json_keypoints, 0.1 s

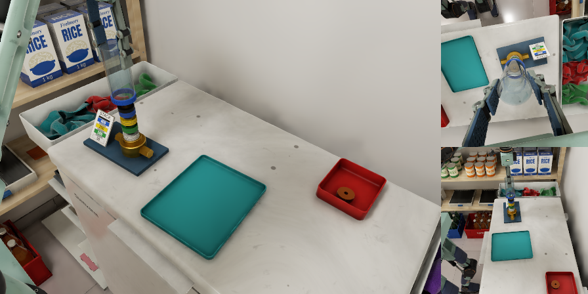R 451 321 290, 1 -1 -100, -13 99 -1, 55. Base. Camera 97 -269 605, 58 48 -66, 65 -76 3
{"arm": {"points": [449.4, 322.4, 409.9, 455.3, 284.1, 290.3, 445.9, 358.3, 289.5]}, "base": [0.0, 0.0, 0.000]}

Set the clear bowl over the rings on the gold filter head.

{"arm": {"points": [450.0, 323.2, 403.9, 454.8, 292.2, 284.2, 447.4, 351.9, 283.6]}, "base": [-0.1, 0.1, 0.000]}
